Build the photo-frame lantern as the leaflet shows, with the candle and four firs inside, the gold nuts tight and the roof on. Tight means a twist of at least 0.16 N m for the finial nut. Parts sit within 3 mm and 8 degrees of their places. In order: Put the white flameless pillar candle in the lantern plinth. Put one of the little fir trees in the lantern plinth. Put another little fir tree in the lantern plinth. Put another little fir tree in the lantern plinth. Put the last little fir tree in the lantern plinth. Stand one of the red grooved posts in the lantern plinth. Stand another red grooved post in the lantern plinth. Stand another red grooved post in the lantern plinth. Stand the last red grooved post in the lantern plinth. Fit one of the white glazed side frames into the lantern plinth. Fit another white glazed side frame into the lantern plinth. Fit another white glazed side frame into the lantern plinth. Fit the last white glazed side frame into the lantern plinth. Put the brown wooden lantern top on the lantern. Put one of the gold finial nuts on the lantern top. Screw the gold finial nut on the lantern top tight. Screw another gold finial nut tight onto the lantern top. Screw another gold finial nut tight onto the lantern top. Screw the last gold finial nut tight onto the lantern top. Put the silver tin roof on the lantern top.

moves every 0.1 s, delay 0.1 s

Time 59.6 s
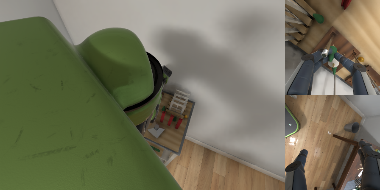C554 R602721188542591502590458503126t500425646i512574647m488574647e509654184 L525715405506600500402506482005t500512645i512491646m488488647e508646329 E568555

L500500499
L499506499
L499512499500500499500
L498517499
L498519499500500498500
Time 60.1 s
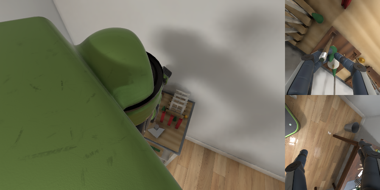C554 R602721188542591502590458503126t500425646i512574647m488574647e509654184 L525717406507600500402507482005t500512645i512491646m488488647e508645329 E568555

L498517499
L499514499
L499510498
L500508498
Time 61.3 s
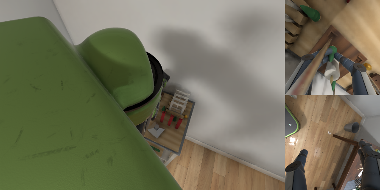C554 R602721188542591502590458503126t500425646i512574647m488574647e509654184 L525727406508600500402508482005t500512645i512491646m488488647e508644332 E568555

Lt500492497i500504498m500508497
Lt500497499i500501499m500503499
L500500499t500501500i500499500m500499500
Lt500502500i500498500m500498500
Lt500504500i500497500m500497500
Lt500504500i500495500m500496500
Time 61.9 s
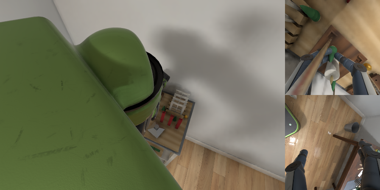C554 R602721188542591502590458503126t500425646i512574647m488574647e509654184 L525727406508600500402508482008t500514645i512490646m488486647e508644332 E568555

Lt500509500i500488500m500492500
Lt500506500i500491501m500494500
Lm500497500
hold
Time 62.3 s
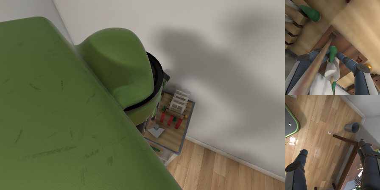C554 R602721188542591502590458503126t500425646i512574647m488574647e509654184 L525727405508600500402508482023t500521645i512481646m488480647e508644332 E568555

Li500499500
hold
L499497499
L499488499
L499476499
L500462499501502500500
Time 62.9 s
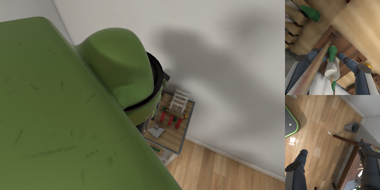C554 R602721188542591502590458503126t500425646i512574647m488574647e509654184 L525726406508600500402508482025t500522645i512479647m488479647e508644331 E568555

L501451498503503500500
L506441498506507499500
L511435497508510499500
L518433492510513499500
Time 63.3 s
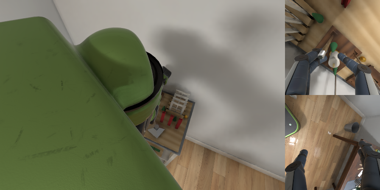C554 R602721188542591502590458503126t500425646i512574647m488574647e509654184 L525713406508600502402509485025t500522645i512479647m488479647e507647327 E568555

L525436485511516499500
L531445472511518499500
L536456460511520499500
L539472449508520499500
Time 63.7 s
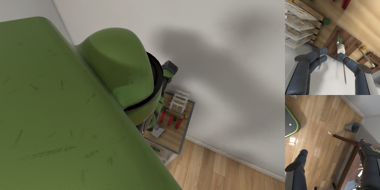C554 R602721188542591502590458503126t500425646i512574647m488574647e509654184 L532693403511599512401511501025t500522645i512479647m488479647e507650319 E568555

L541487444506520499500
L542503442502518500500
L541515443499515500500
L539527447496512501500
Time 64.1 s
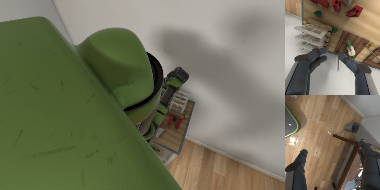C554 R602721188542591502590458503126t500425646i512574647m488574647e509654185 L545687387514597517403510523025t500522645i512479647m488479647e505654306 E568555

L536536451494510502500
L533545457492507503500
L529550463491505504500
L524551471491502504500
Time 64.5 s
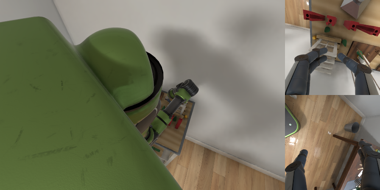C554 R602721188542591502590458503126t500425646i512574647m488574647e509654185 L557697371514598511406509534025t500522645i512479647m488479647e505655300 E568555

L519549479492500504500
L513544487493499504500
L509537492494499503500
L504525496496499502500
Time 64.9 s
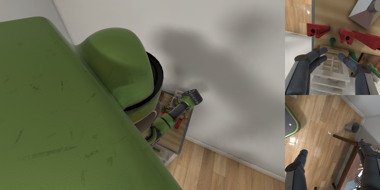C554 R602721188542591502590458503126t500425646i512574647m488574647e509654185 L564713363509600502406508534025t500522645i512479647m488479647e509654302 E568555

hold
hold
hold
hold
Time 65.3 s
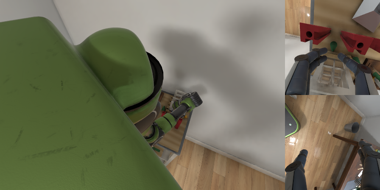C554 R602721188542591502590458503126t500425646i512574647m488574647e509654185 L565719362507600498406507533025t500522645i512479647m488479647e511653303 E568555

L499509499
L499519499499500500500
L498527499
L498528500
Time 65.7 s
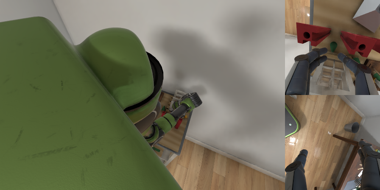C554 R602721188542591502590458503126t500425646i512574647m488574647e509654185 L565722362507600498406507533025t500522645i512479647m488479647e511653304 E568555

L498524500
L498519500500500500500
L499511499
hold
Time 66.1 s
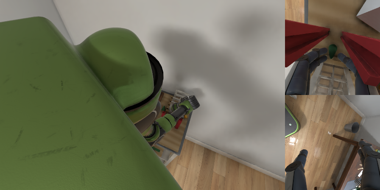C554 R602721188542591502590458503126t500425646i512574647m488574647e509654185 L565730362507600497406507533025t500522645i512479647m488479647e512653305 E568555

L499502499
L499500499t500496500i500504500m500505500
Li500505500
Lt500496500i500505500m500505500
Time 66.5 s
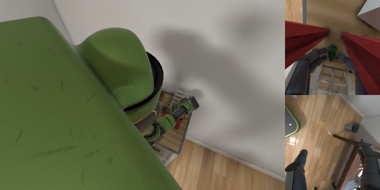C554 R602721188542591502590458503126t500425646i512574647m488574647e509654185 L565731362507600497406507533024t500521645i512479647m488480647e513653305 E568555

Lt500496500i500505500m500506500
Lt500496500i500505500m500505500
Lt500496500i500505500m500506500
Lt500496500i500505500m500506500
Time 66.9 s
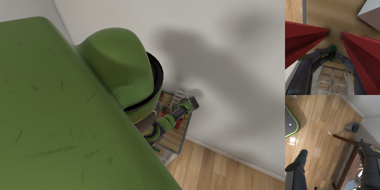C554 R602721188542591502590458503126t500425646i512574647m488574647e509654185 L564731362507600497406507533013t500516645i512485647m488486647e513653305 E568555

Lt500501500i500503500m500506500
Lt500498499i500502499m500502499
Lt500493497i500505497m500504497
Lt500489496i500506497m500505497
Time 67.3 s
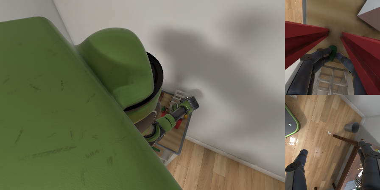C554 R602721188542591502590458503126t500425646i512574647m488574647e509654185 L565731362507600497406507533009t500516646i512488647m488490647e513653305 E568555

Lt500492497i500505498m500504498
Li500506498
hold
Lm500505498
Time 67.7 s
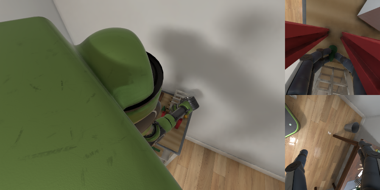C554 R602721188542591502590458503126t500425646i512574647m488574647e509654185 L564731362507600497406507533007t500513645i512488646m488490646e513653305 E568555

Lt500493497
Li500507497
hold
hold
L499489500500502500500t500492497
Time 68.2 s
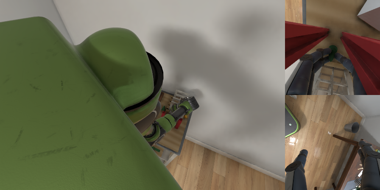C554 R602721188542591502590458503126t500425646i512574647m488574647e509654185 L564731362507600497406507533007t500513645i512488646m488490646e513653305 E568555

L499478501500503500500i500508497m500506498
L497464503500506500500
L493454506500508499500
L489444511501510499500t500491497
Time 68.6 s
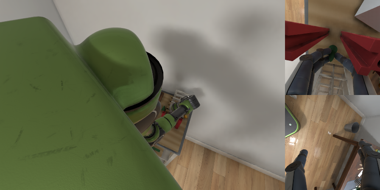C554 R602721188542591502590458503126t500425646i512574647m488574647e509654185 L564726363507600497407507536006t500513645i512488646m488491646e511653304 E568555

L484437516501512499500
L480434521500514499500i500509497
L476434526500515500500m500507497
L472440534499517500500
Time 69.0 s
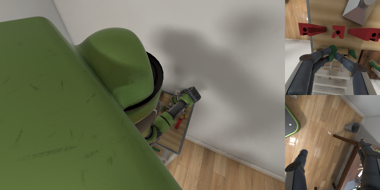C554 R602721188542591502590458503126t500425646i512574647m488574647e509654185 L561708367508600497412508547006t500513645i512488646m488491646e508654303 E568555

L468449542499518500500
L466465552500519501500
L465481559500519501500
L466499563501519501500
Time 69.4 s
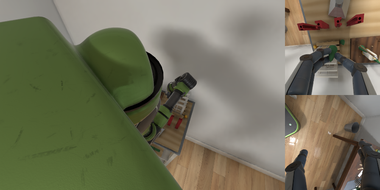C554 R602721188542591502590458503126t500425646i512574647m488574647e509654185 L552691379507600494423509563006t500513645i512488647m488491646e507653307 E568555

L468511565501519501500
L470523564502519501500
L472530561502518500500
L474536556502517500500
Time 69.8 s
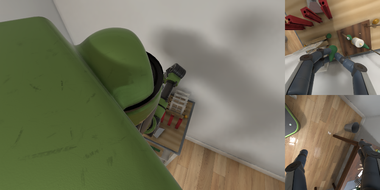C554 R602721188542591502590458503126t500425646i512574647m488574647e509654184 L542693399505600493437509577006t500513645i512489647m488491646e508651316 E568555

L477538549501516500500
L482539539501515500500
L487538530501513500500
L492534519501511500500
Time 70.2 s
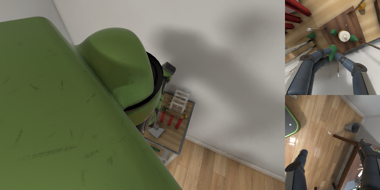C554 R602721188542591502590458503126t500425646i512574647m488574647e509654184 L534704416503600492452508587006t500513645i512489646m488491646e508647325 E568555

L496528511501508500500
L498519504501505500500
hold
hold
